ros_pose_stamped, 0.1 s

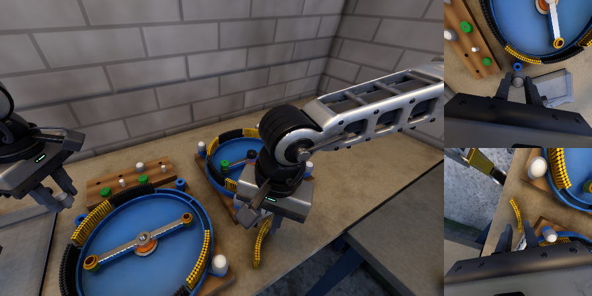R 299 -139 100, 0 0 -100, 59 81 0, 24. L 410 243 138, 0 0 -100, -95 31 0, 28. Base. Camera 124 -17 446, 76 -16 -63, -20 -98 0
right_pose: {position: {x: 0.2993, y: -0.1391, z: 0.1002}, orientation: {x: -0.312, y: -0.950, z: 0.002, w: 0.002}}
right_gripper: {position: 0.0242}
left_pose: {position: {x: 0.4103, y: 0.2432, z: 0.1375}, orientation: {x: 0.586, y: -0.810, z: 0.001, w: 0.001}}
left_gripper: {position: 0.0282}
base: {forward: 0.0000, left: 0.0000, turn_left: 0.000}

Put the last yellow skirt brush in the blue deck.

right_pose: {position: {x: 0.2994, y: -0.1386, z: 0.0968}, orientation: {x: -0.312, y: -0.950, z: 0.002, w: 0.001}}
left_pose: {position: {x: 0.4107, y: 0.2427, z: 0.1335}, orientation: {x: 0.586, y: -0.810, z: 0.001, w: 0.001}}
left_gripper: {position: 0.0000}
